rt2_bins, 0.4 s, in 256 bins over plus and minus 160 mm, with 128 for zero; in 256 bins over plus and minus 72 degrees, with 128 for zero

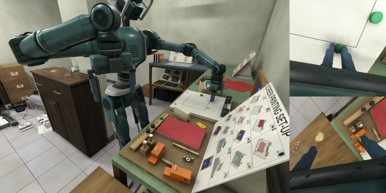R 347 -431 281, 1 1 -100, 41 91 1, 110. L 560 236 46, 0 -1 -100, 0 100 -1, 18. Base. Camera 652 -701 450, -52 74 -42, 82 57 -1

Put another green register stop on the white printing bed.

0 128 128 128 128 128 128 0 128 128 128 128 128 128 187 128 128 128
